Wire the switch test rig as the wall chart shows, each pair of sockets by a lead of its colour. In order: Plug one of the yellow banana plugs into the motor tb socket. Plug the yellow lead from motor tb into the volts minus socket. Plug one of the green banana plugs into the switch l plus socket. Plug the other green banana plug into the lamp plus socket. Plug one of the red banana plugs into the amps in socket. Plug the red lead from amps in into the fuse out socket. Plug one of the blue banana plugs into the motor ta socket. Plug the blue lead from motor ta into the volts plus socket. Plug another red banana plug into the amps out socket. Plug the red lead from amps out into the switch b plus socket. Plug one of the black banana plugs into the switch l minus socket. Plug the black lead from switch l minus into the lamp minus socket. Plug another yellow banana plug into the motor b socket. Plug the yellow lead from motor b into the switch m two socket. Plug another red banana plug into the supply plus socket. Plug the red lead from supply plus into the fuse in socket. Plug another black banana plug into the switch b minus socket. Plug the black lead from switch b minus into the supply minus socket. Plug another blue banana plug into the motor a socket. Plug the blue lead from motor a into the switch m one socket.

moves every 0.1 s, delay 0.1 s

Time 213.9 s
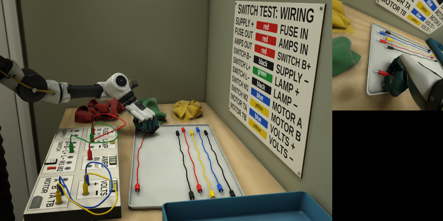C519 R481632556504600508592500461001t517534606i518556608m506543574r490540566l479539560e386575522

Rt501506497i502493496m500500498r500500498l500500498
Rt501511494i502489493m500500497r500500497
Rt501507497i501493496m500500497r500500497l501500497
R499495500t501505498i500495498m500500497r500500497
R499492500m500500497r500500497l501500498
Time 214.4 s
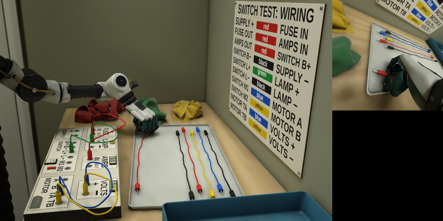C519 R481632556504600508592500461000t517537605i520552606m506543571r490540563l479539557e386575522

R499490500t501506498m500500497r500500497l500500498
R499488500i500494497m500500497r500500497l500500498
R499483500t501507497m500500497l500500498
R499479501i500493496m500500497r500501497l500501498
R498479500t501508496m500500497l500501498
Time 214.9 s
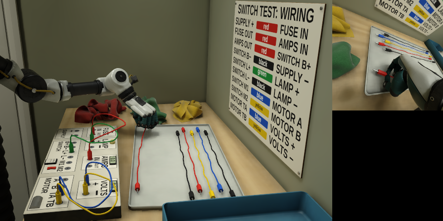C519 R481627556504600508592500461000t517537606i519552607m506544566r490540559l479539554e386575522

R498484500m500501498
R499491500i502492496m500501498r499501499l500501499
Rm500501499l500501499
Rt502509496r499501499
Ri499492495r500501499l500501499
